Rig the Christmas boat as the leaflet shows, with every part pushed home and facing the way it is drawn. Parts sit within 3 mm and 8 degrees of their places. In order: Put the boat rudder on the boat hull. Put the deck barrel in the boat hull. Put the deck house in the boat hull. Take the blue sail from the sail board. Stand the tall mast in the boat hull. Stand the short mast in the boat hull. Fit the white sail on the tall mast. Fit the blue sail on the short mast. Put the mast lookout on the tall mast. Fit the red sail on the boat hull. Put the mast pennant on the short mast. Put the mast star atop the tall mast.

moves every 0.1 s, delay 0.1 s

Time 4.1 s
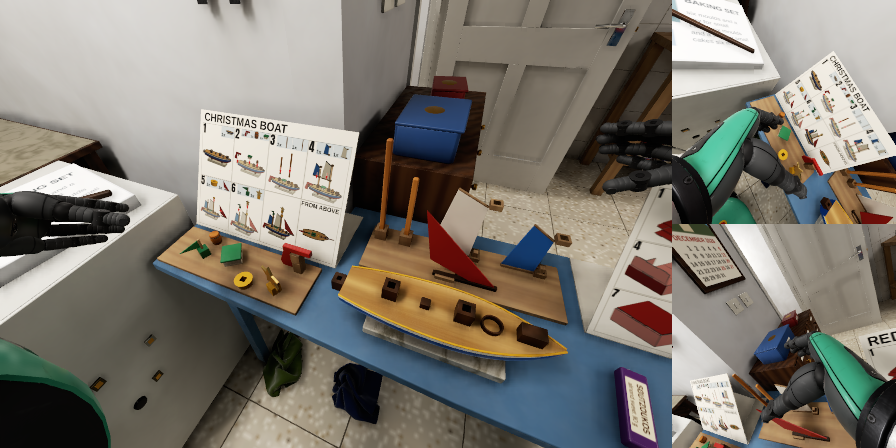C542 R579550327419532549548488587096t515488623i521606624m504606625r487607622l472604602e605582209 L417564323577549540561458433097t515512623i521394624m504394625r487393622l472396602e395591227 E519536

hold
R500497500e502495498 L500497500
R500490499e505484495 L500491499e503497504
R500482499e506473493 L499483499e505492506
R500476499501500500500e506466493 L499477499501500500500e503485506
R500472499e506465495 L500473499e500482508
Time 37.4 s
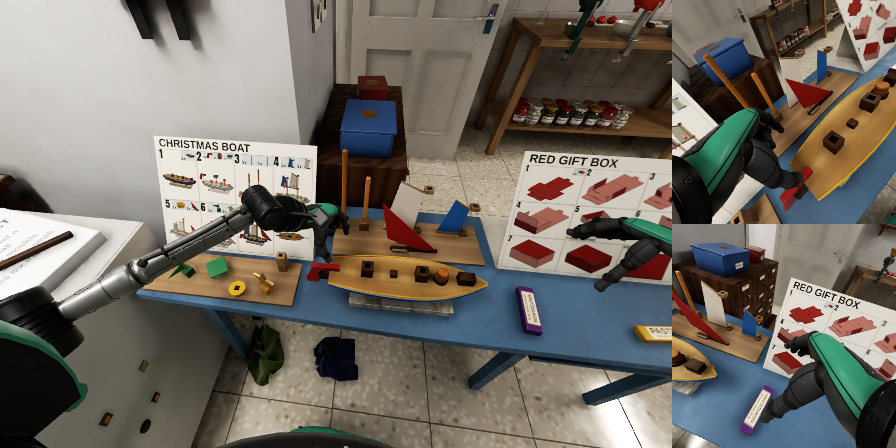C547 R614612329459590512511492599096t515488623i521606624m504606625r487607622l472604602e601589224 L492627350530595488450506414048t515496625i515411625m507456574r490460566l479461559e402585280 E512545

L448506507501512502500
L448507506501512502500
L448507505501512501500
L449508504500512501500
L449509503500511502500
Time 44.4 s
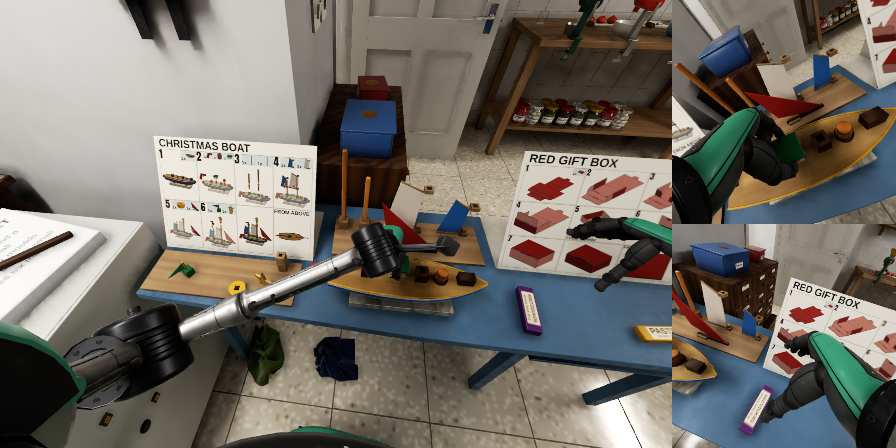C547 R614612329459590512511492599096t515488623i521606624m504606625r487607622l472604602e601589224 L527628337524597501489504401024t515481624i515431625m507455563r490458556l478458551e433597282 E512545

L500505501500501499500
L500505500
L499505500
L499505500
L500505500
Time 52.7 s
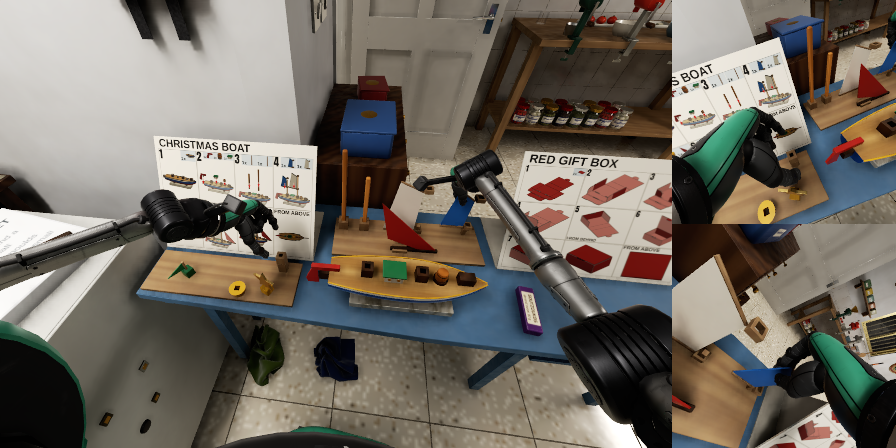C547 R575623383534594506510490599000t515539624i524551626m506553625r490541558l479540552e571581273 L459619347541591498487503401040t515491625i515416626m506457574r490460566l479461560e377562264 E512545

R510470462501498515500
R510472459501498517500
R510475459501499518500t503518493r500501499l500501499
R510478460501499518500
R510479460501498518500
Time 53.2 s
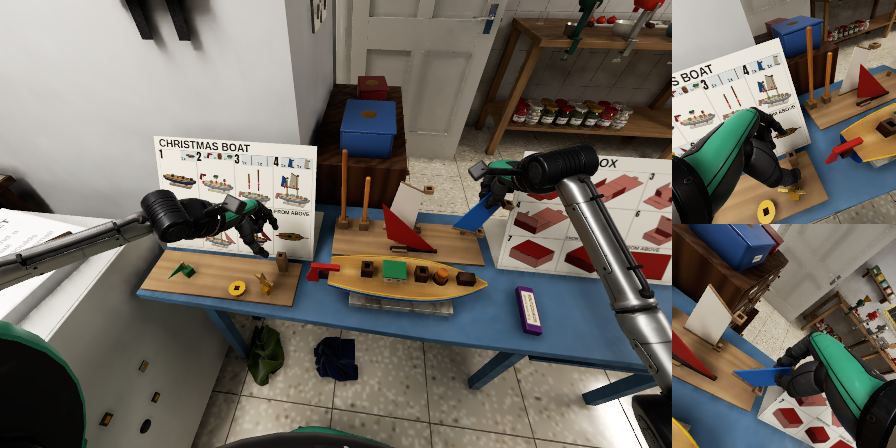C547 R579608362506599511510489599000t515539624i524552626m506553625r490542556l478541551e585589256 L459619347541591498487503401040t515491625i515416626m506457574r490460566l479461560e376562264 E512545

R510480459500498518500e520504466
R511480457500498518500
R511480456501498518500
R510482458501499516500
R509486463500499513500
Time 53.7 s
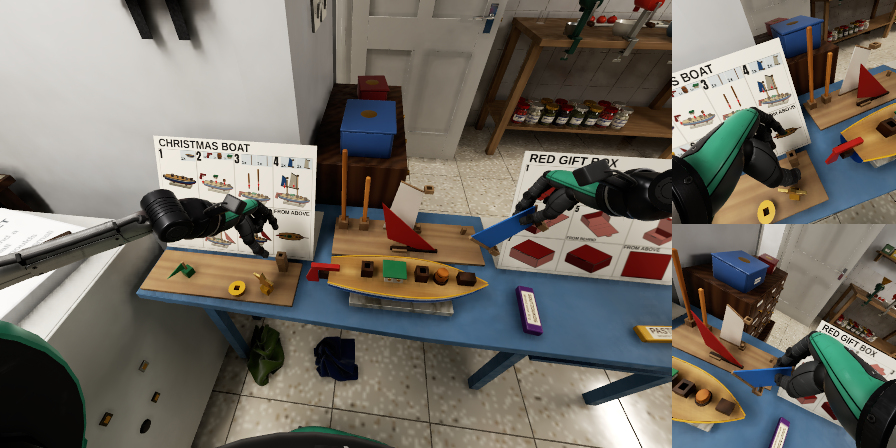C547 R583597339474596513510489599000t515539624i524552626m506553625r490542556l478542551e595592236 L459619347541591498487503401040t515491625i515416626m506457574r490460566l479461560e376561264 E512545

R507491471500499509500 L500500500
R505495480499499506500
R503498489499500504500
R501499495
hold
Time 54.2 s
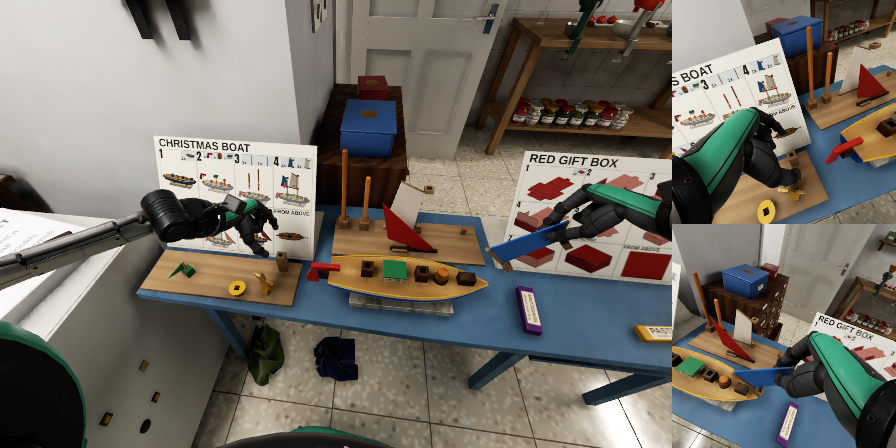C547 R586593328462592513511490599000t515539624i524552626m506553625r490542556l478542551e596593225 L459619347541591498487503401040t515491625i515416626m506457574r490460566l479461560e377562264 E512545

hold
hold
L507491507t501496500i500504500
L514483515500500501500t501490500i500510500
R501500500 L521477524501499502500t500490500i500510500
L527473530501499503500t500496499i500504499l500500499
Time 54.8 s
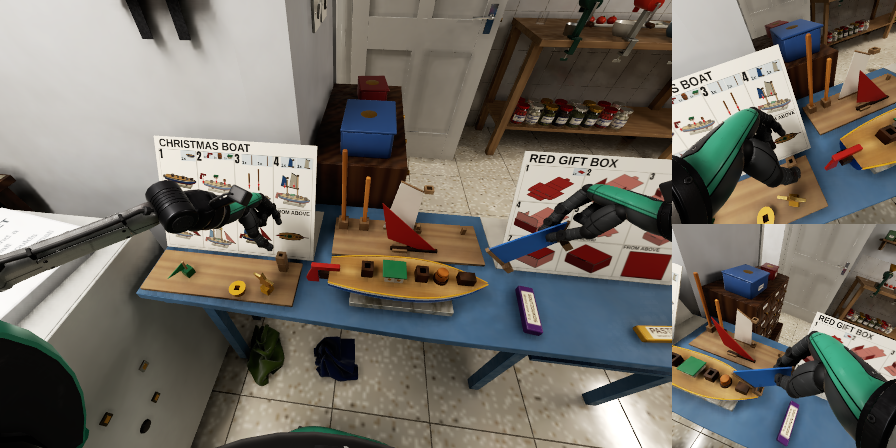C547 R586593327462592513511491599000t515539624i524552626m506553625r490542556l478542551e596593224 L462615351540592498487503401034t515487625i515420626m506457574r490460566l479461560e379565267 E512545

L531472533500499504500t500501500i500503500l501500500
L532472534501499505500t500502500i500501500l501500500
L533472534501499505500t500496499i500506499
L533472535501499505500t500498500i500501500l499500500
L533473535501499504500t500497500i500503500
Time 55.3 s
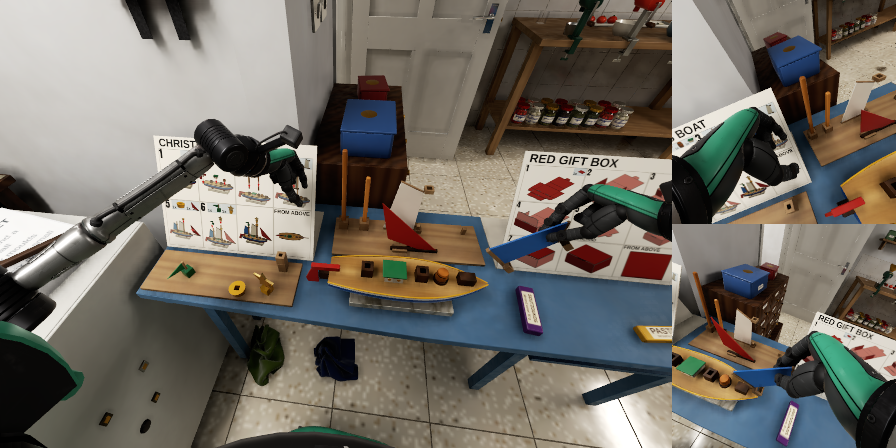C547 R586593327462592513511491599000t515539624i524552626m506553625r490542556l478542551e596593224 L478601368533594499489503401026t515482624i515427625m506457574r490460566l479461560e399576286 E512545

L533475535501499504500t500499500i500498500
L532478534501499504500l501500500
L530481531501499503500l501500500
L523489525501499502500
L515496518
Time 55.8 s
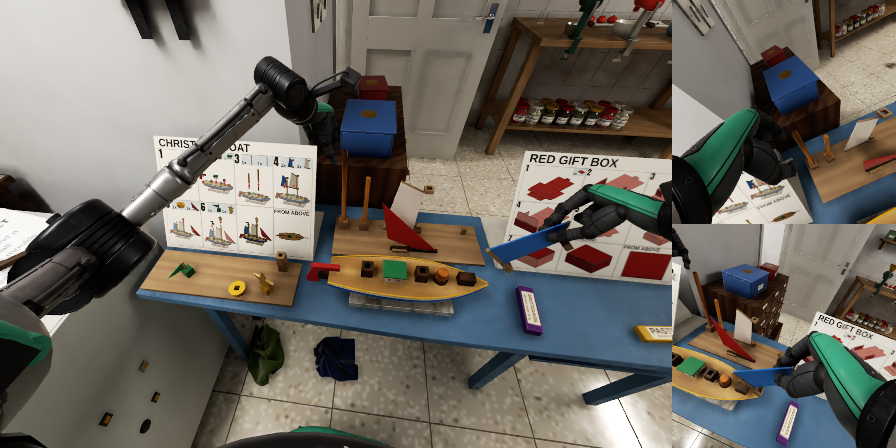C547 R586593327462592513511491599000t515539624i524552626m506553625r490542556l478542551e596593224 L495588387526597499489502401023t515479624i515427625m506457574r490460566l479461560e423570304 E512545

Ri497489495m499492496r500501499 L508500510
L503501505501500500500
hold
hold
L500500500
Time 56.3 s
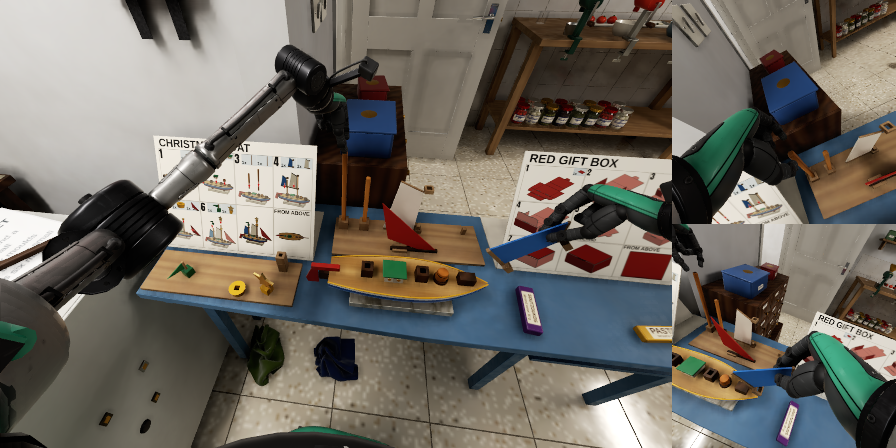C547 R586593327462592513511491599000t515539624i524551625m506553625r490543556l478542551e596593224 L500587392524597500489503401023t515479624i515427625m506457574r490460566l479461560e430567307 E512545

hold
L500501500t500498500i500502500
L500506499t500496500i500504500e497500499
L499512499501499500500
L499513499t499497500i499504500
L499512499t499497500i499503500
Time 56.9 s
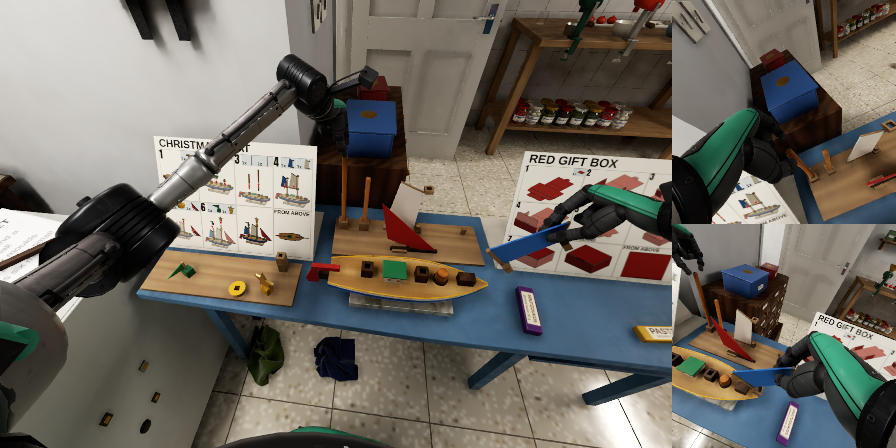C547 R586593327462591513511491599000t515539624i524551625m506553625r490543556l478542551e596593224 L500591392525597502490504401018t516476624i516430625m506457574r490460566l479461560e429568307 E512545

L500510500i500504500
L500507500t500497500i500504500
L500504499t500497500i500504500
Lt500497500i500504500
L499500500t500497500i500504500
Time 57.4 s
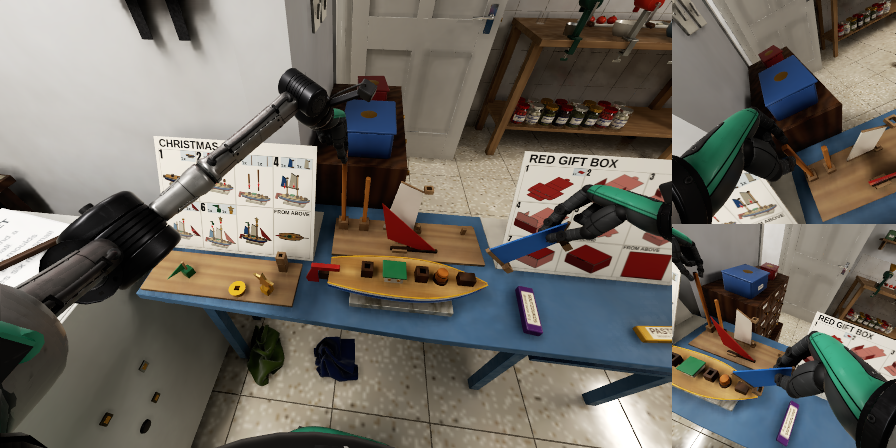C547 R586593327462591513511491599000t515539624i524551625m506553625r490543556l478542551e596593224 L500595392525597502490504401011t515472624i515435625m506457574r490460566l479461560e429570306 E512545

Lt500497500i500505500
Lt500497500i500505500
Lt500497500i501505500
Lt500497500i501505500
Lt500496500i501505500
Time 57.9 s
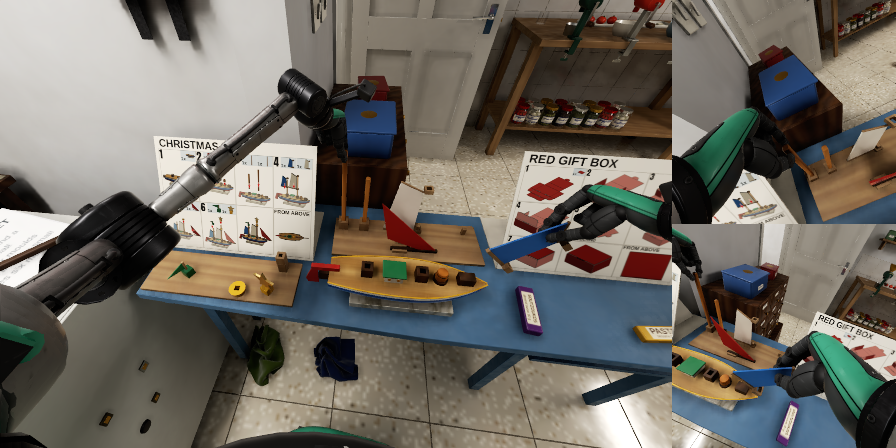C547 R586593327462591513511491599000t515539624i524551625m506553625r490543556l478542551e596593224 L500595392525597502491504401004t515468624i516442626m506457574r490460566l479461560e429570306 E512545

Lt500498500i500503499
Lt501493498i501507497m500500498r500500498l500500498
L500499500t501488496i502511495m500500497r500500497
L500493500t501488496m500500497r500500497l501500497
L500485499t501487496i502512496m500500497r500500497
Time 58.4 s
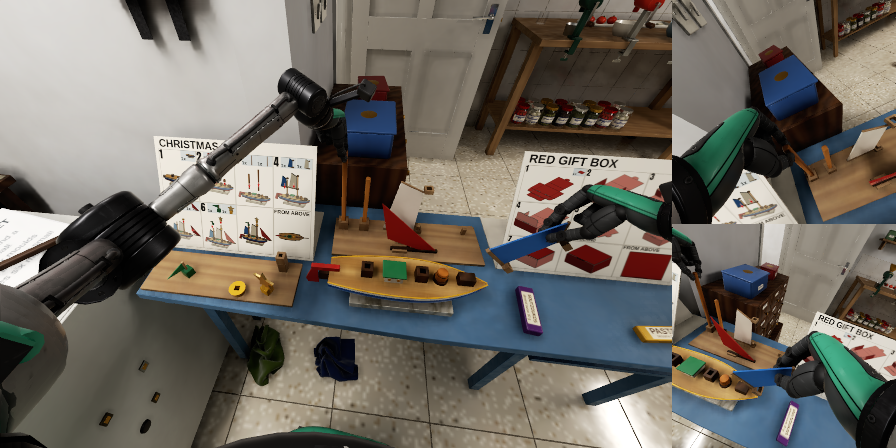C547 R586593327462592513511491599000t515539624i524551625m506553625r490543556l478542551e596593224 L500595392525597502491504401001t515466624i517444625m506456572r490460564l479461558e429570306 E512545

L501477497t501488496m500500497r500500497l501499497
L503471493m500500497r500500497
L510471479i502513495m500500497r500500497l500500498
L516474464m500500497r500499497l500500498
L521477457500501501500
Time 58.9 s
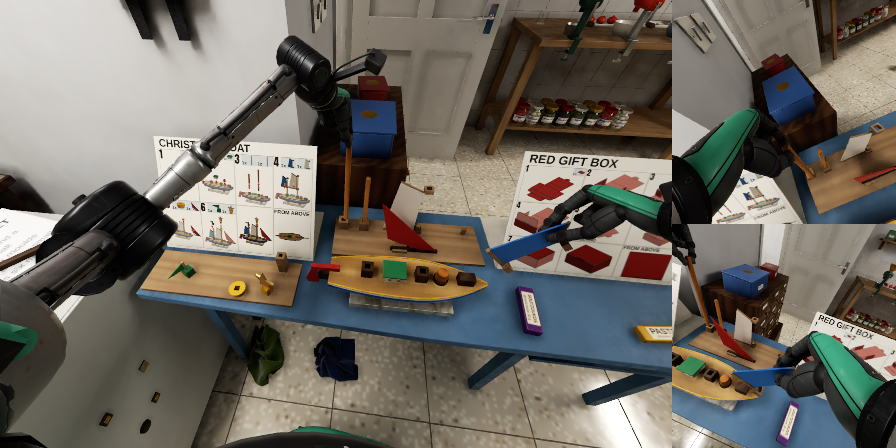C547 R586593327462592513511491599000t515539624i524551625m506553625r490543556l478542551e596593224 L503581386525597502491504401001t515466624i517444625m506456567r490460559l479460554e429567307 E512545

L524481455499501501500t502488496m500500497r500499498l500499498e503499501
L526484454
L527484455
L530485456499501500500m500499499r500499499l500499499
L532485456
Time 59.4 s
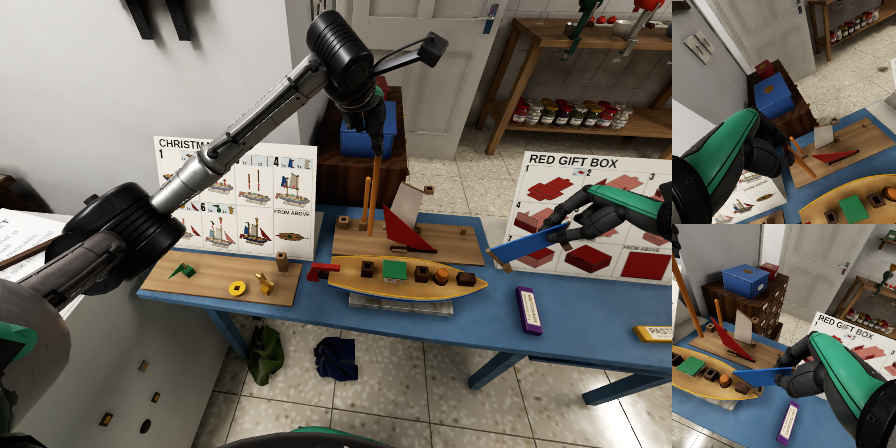C547 R586593327462592513511491599000t515539624i524551625m506553625r490543556l478542551e596593224 L516572361524597502490504401001t515466624i517444625m506456564r490459557l478459552e431568307 E512545

L533486457
Ri496488495 L534488460t503488496r499499499
L535490464499501500500e527487506
L533492470e520476509
L526498479e512477508
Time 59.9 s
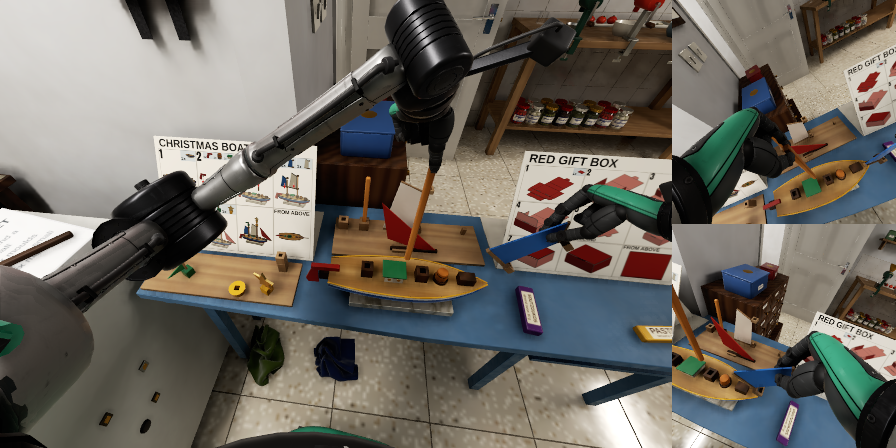C547 R586593327462592513511491599000t515539624i522551626m506553625r490543556l478542551e596593224 L534565340524597501489504401002t516466624i517444625m506455563r490457556l478458551e445565309 E512545

L518503487e507483505
L509504494e503489503
L504501497e500493502
Le499496501
hold
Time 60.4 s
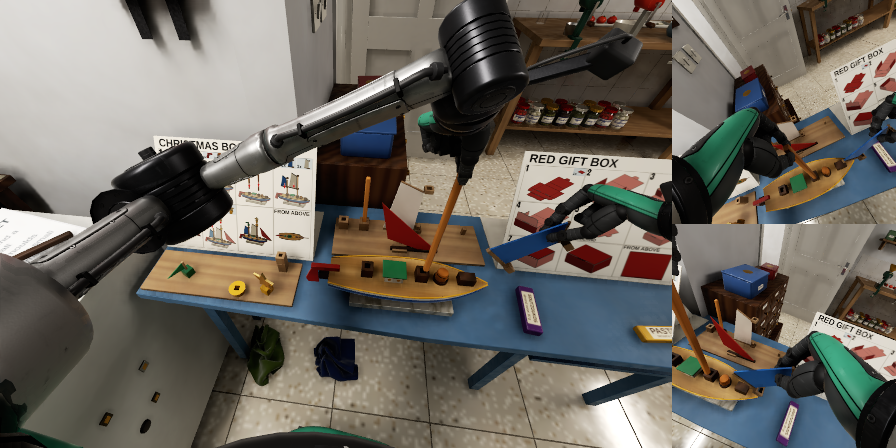C547 R586593327462592513511491599000t515539624i522551626m506553625r490543556l478542551e596593224 L541566335524597501489503401002t516466624i517444625m506455563r490457556l478458551e449556312 E512545

hold
L500500500
hold
L499502501501500500500
L499504502e496495502
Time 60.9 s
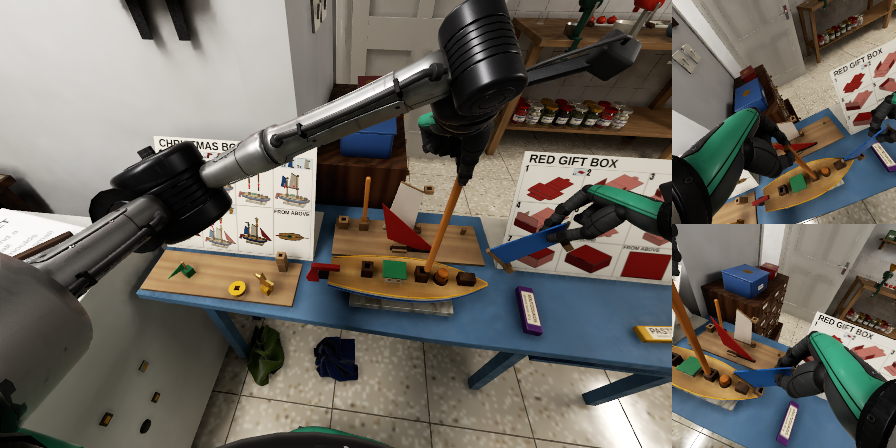C547 R586593327462591513511491599000t515539624i522551626m506553625r490543556l478542551e596593224 L541566335524597501489504401002t516466624i517444625m506455563r490457556l478458551e449556312 E512545

L499505501501499501500e495492503
L499504501502499500500e496494502
L499504500e497499500
L499505500500500500500e498501500
L500506500
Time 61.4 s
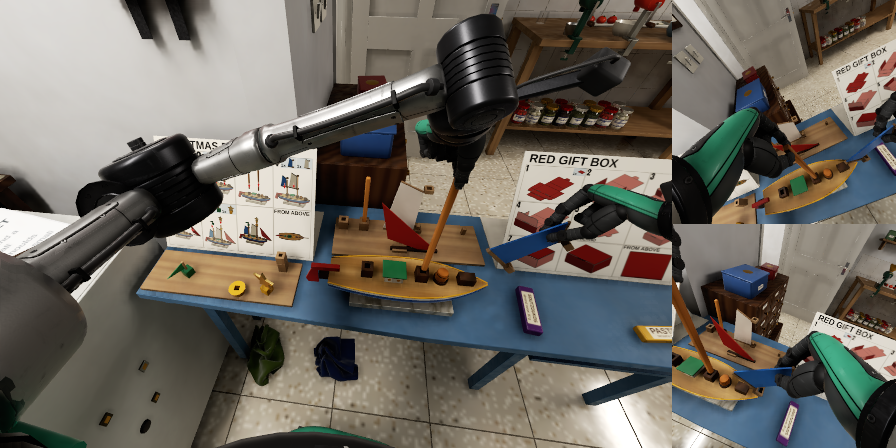C547 R586593327462591513511491599000t515539624i522551626m506553625r490543556l478542551e596593224 L541569336524597503490506401002t516466624i517444625m506455563r490457556l478458551e446554313 E512545

L500506501
L500505500
L500506500
L500505500
L499505500
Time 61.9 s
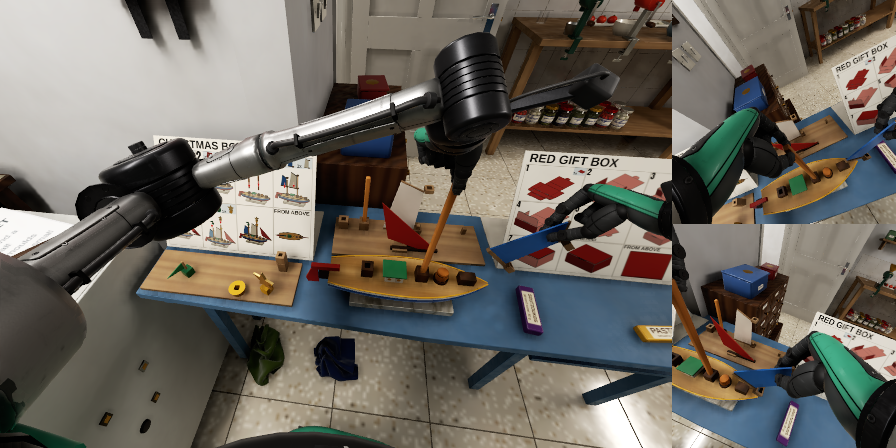C547 R586593327462591513511491599000t515539624i522551626m506553625r490543556l478542551e596593224 L541572336524597503490506401002t516466624i517444625m506455563r490457556l478458551e446555312 E512545

L499506499
L500506500
L500505500
L500505500
L500505500
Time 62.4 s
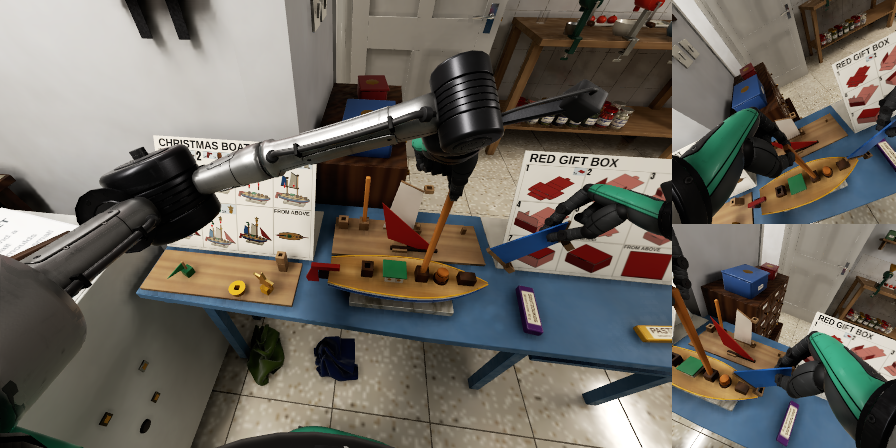C547 R586593327462591513511491599000t515539624i522551626m506553625r490543556l478542551e596593224 L541575336524597503490505401002t516466624i517444625m506455563r490457556l478458551e445557312 E512545

L500505500
hold
Rt502518493i498488495m500493497
hold
hold
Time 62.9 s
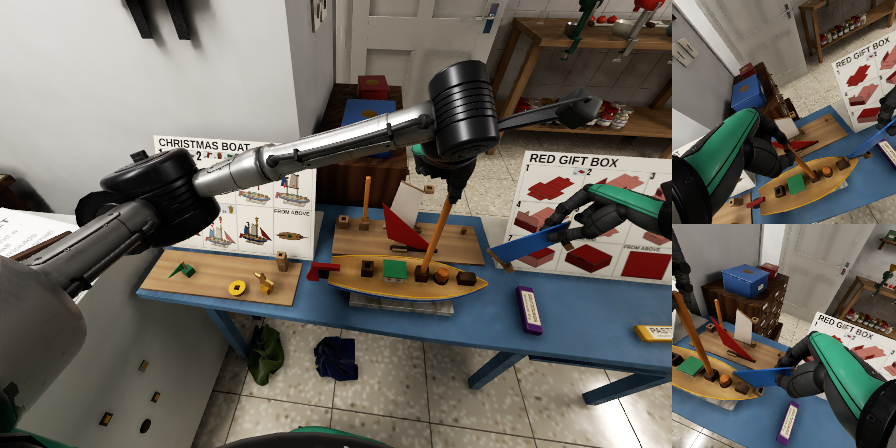C547 R586593327462592513511491599000t514539624i523551626m506553625r490543556l478542551e596593224 L541576336524597503490506401002t516466624i517444625m506455563r490457556l478458551e445558312 E512545

L500503500t501494498i500506498
Lt500501500i500501500
Li500499500
Lt500501500i500498500
Lt500501500i500498500
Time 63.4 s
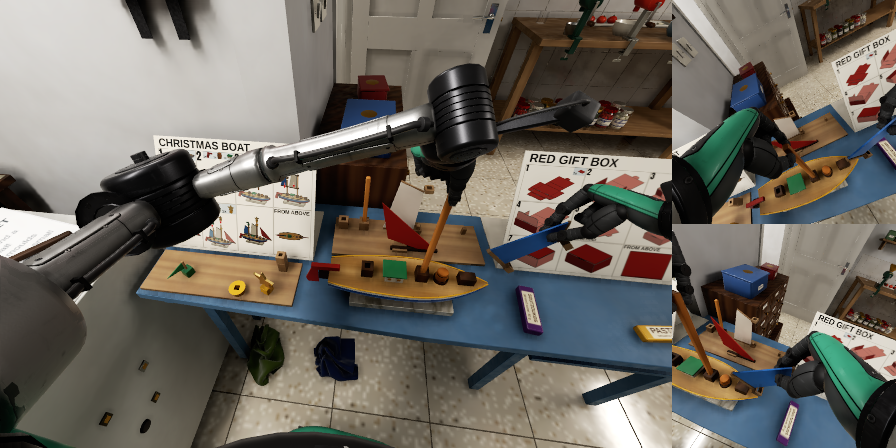C547 R586593327462591513511491599000t514539624i523551626m506553625r490543556l478542551e596593224 L541577336524597503490506401004t516468624i517443626m506455563r490457556l478458551e445558312 E512545

Lt500502500i500497500
L500500499t499508500i499490500m500500502r500500503l500501503
L500498499t499512500i499486500m500501507r500501503
L500489500t500509500m500500505r500502507l501502506
L498481502t500504500i499494500m500500502r500500504
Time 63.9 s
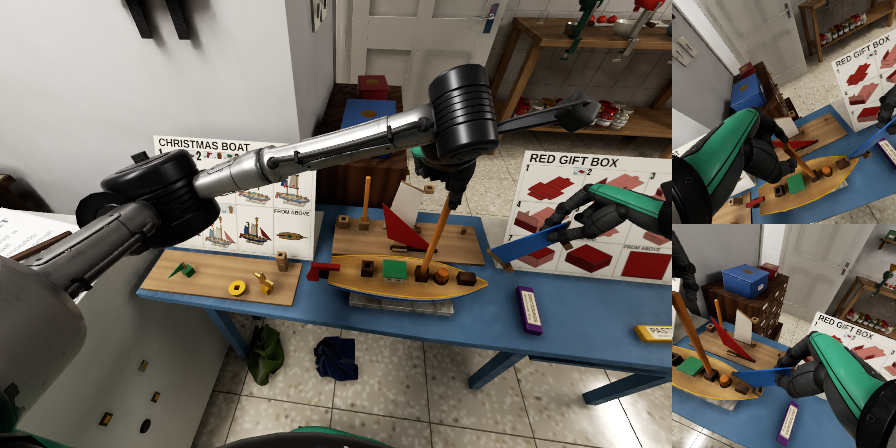C547 R586593327462591513511491599000t514539624i523551626m506553625r490543556l478542551e596593224 L541577336524597503490505401017t515475624i516433626m506456566r490458558l478459553e445558312 E512545

L489487511500500499500m500500505r500500504l500500503
L478498522500500498500l500500502
L473513532499500497500r500500502e468506497
L473524538499500497500m500500502r500500502
L476529540499500496500l501500501
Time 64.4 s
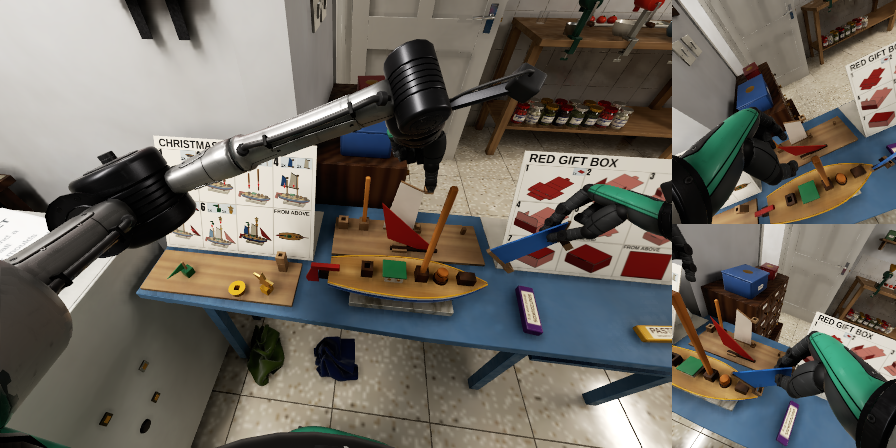C547 R586593327462591513511490599000t514539624i523551626m506553625r490543556l478542551e596593224 L532576347527596502490505401024t515479624i515427626m506456573r490459564l478461558e437558312 E512545

L478529541500500495500r500501501
L480528542500500495500r500501501
L481527543500500496500
L482528543500500496500
L483528543499500496500e498504498
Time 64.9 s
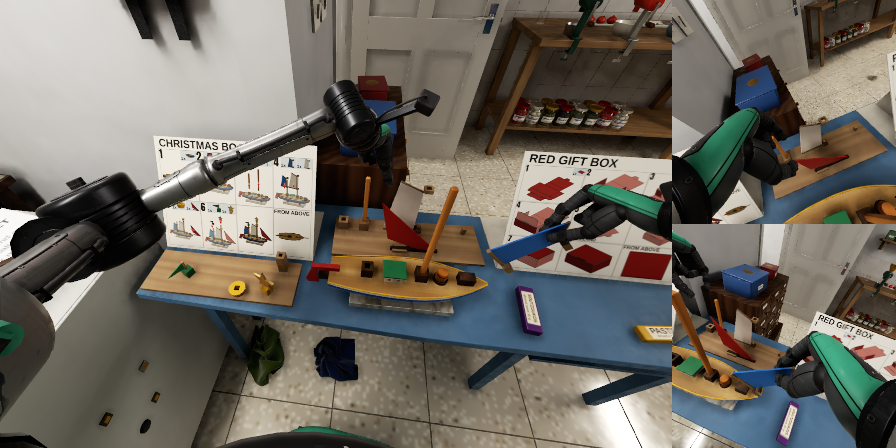C547 R586593327462591513511491599000t514539624i523551626m506553625r490543556l478542551e596593224 L521592370534594500490504401023t515479624i515427626m506456574r490460566l479461559e426564308 E512545

L486527542500500496500e503502500
L489525538500500496500
L492521528
L495515518
L498509510501499499500
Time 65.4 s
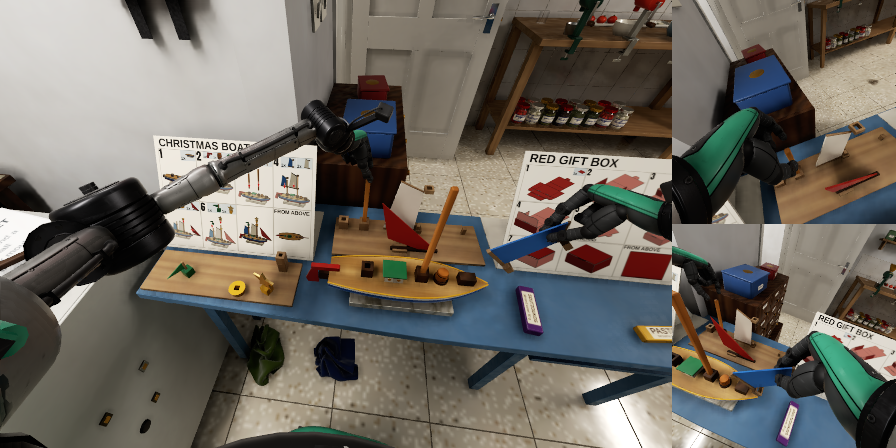C547 R586593327462592513511491599000t514539624i523551626m506553625r490543556l478542551e596593224 L514605389539592499489503401023t515479624i515427626m506456574r490460566l479461559e428566307 E512545

L499504505
hold
hold
L501500499
hold
hold
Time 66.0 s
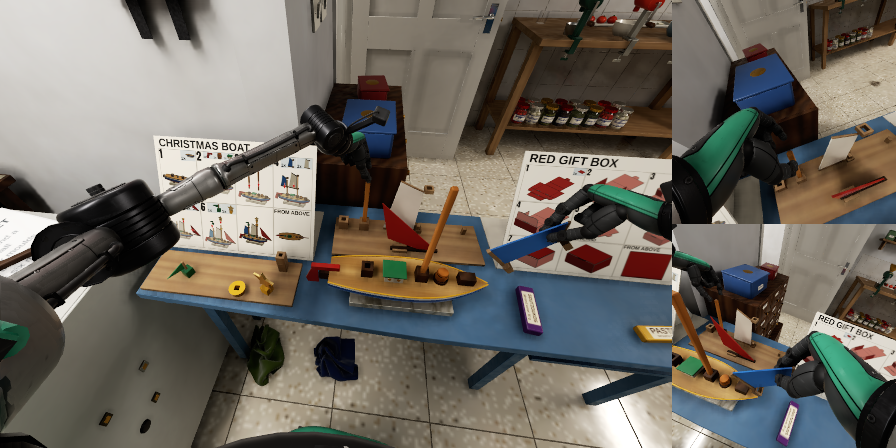C547 R586593327462592513511491599000t514539624i523551626m506553625r490543556l478542551e596593224 L514607391540592500490504401023t515479624i515427626m506456574r490460566l479461559e430566308 E512545

Rt504518493i498489495m499492496
L500504500t500496501i500506500
L500512500499500499500
L501516499t500495500i500506500
L501514500t500494500i500506500
L500509500t499494500i500506500
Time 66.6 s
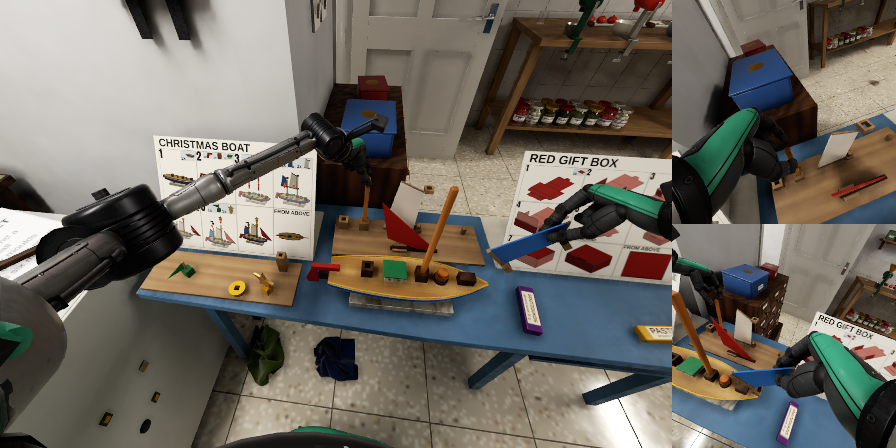C547 R586593327462592513511491599000t515539624i524551625m505553625r490543556l478542551e596593224 L515611391541591499490503401017t515475625i515432626m506456574r490460566l479461559e431568307 E512545

Lt499495500i500506500
Lt500495500i501507500
Lt500494500i501507500
L500500500t500494500i501507500
Lt500498499i500504499
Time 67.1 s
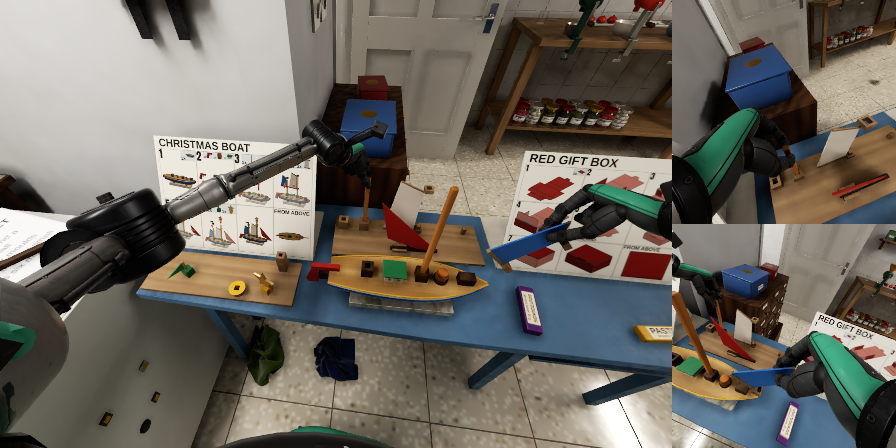C547 R586593327462591513511491599000t515539624i524551625m505553625r490543556l478542551e596593224 L515613391541591499490503401004t515467625i516442626m506456574r490460566l479461559e431569307 E512545

Lt501494498i501507497m500500499r500500499
Lt501489496i502511495m500500497r500500497l500500497
Lt501485495i502513495
Lm500500497r500500497l501500497
Li502513495m500500497r500500497l501499498
